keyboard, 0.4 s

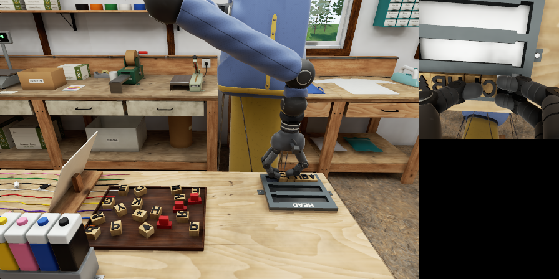R 259 518 762, -1 100 -2, -100 -1 2, 18, tips 0 -21 159, 15 20 160, -15 20 161. Base. Camera 554, 0 44 90, 100 0 0

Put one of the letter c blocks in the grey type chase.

> d5 f1 s1 i1 x15
